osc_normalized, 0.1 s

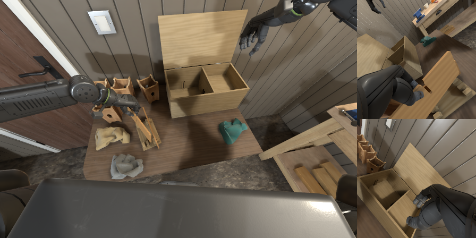R 543 -205 402, 0 0 -100, 92 40 0, 30, tips 13 18 104, 17 61 105, 4 61 105, -11 61 102, -23 63 92. L 415 215 178, 0 1 -100, -47 88 0, 0, tips 13 -31 104, 14 -45 106, 3 -43 104, -11 -41 101, -22 -41 91. Base. Head 3 57. Camera 123 4 611, 54 3 -84, 5 -100 0

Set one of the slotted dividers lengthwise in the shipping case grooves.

[0.000, 0.000, 0.000, 0.000, 0.000, 0.000, 0.25, 0.000, 0.000, 0.000, 0.000, 0.000, 0.000, 0.000, 0.000, 0.000, 0.000, 0.000, 0.000, 0.000, 0.000, 0.000, 0.021, -0.019, 0.102, -0.013, 0.001, 0.051, 1.00, 0.000, 0.000, 0.000, 0.000, 0.000, 0.000, 0.000, 0.000, 0.000, 0.000, 0.000, 0.000, 0.000, 0.000, 0.000, 0.000, 0.000, 0.000, 0.000, 0.000]
